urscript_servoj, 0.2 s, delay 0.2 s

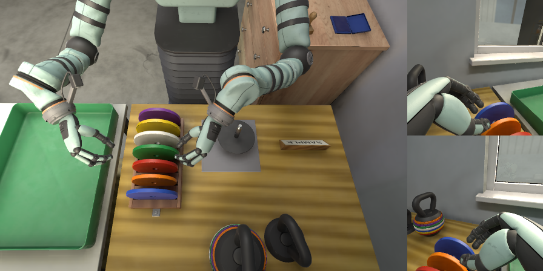R joints 36 30 4 97 81 -87 59, 587 -208 227, 8 70 -71, 100 -6 5, 18, tips 13 24 104, 20 55 105, 5 54 105. L joints 53 22 -33 94 53 -68 92, 586 -36 226, 8 -74 -67, -100 -6 -4, 17, tips 13 -24 104, 20 -54 105, 5 -54 105. Torso joints 261. Base. Camera 773 9 715, -42 2 -91, 0 100 2
servoj([0.6345, 0.5154, 0.0722, 1.6854, 1.4119, -1.5110, 1.0346]) # right
rq_move(199) # right
set_thumb([0.013, 0.024, 0.104]) # right
set_index([0.020, 0.055, 0.105]) # right
set_middle([0.005, 0.054, 0.105]) # right
servoj([0.9231, 0.3843, -0.5686, 1.6349, 0.9251, -1.1830, 1.6050]) # left
rq_move(200) # left
set_thumb([0.013, -0.024, 0.104]) # left
set_index([0.020, -0.054, 0.105]) # left
set_middle([0.005, -0.054, 0.105]) # left
set_torso([0.261])
set_base([0.000, 0.000, 0.0000])

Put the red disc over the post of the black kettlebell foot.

servoj([0.6493, 0.6281, 0.0162, 1.7556, 1.4527, -1.4484, 1.1055]) # right
set_thumb([0.013, 0.024, 0.105]) # right
set_index([0.020, 0.054, 0.105]) # right
servoj([0.9385, 0.3819, -0.5312, 1.7116, 0.9226, -1.2623, 1.6401]) # left
set_thumb([0.013, -0.024, 0.105]) # left
set_middle([0.005, -0.055, 0.105]) # left
set_torso([0.220])
set_base([0.000, 0.000, -0.0001])
